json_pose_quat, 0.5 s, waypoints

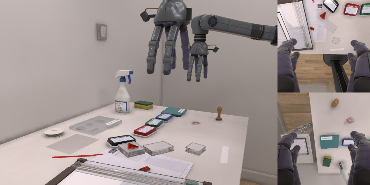R 685 -279 197, 0 0 -100, 0 100 0, 151, tips 22 -87 176, 22 87 176, -22 87 176, -22 -87 176. L 638 295 285, 0 0 -100, 0 -100 0, 151, tips 22 88 176, 22 -88 176, -22 -88 176, -22 88 176. Camera 420 934 331, 44 -88 -18, -89 -45 2
{"right": {"position": [0.685, -0.279, 0.197], "rotation": [0.000, 0.000, -1.000, 0.000], "gripper": 0.151, "thumb": [0.022, -0.087, 0.176], "index": [0.022, 0.087, 0.176], "middle": [-0.022, 0.087, 0.176], "ring": [-0.022, -0.087, 0.176]}, "left": {"position": [0.638, 0.295, 0.285], "rotation": [0.000, 1.000, 0.000, 0.000], "gripper": 0.151, "thumb": [0.022, 0.088, 0.176], "index": [0.022, -0.088, 0.176], "middle": [-0.022, -0.088, 0.176], "ring": [-0.022, 0.088, 0.176]}}

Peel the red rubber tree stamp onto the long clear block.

{"right": {"position": [0.686, -0.279, 0.179]}, "left": {"position": [0.638, 0.295, 0.267]}}
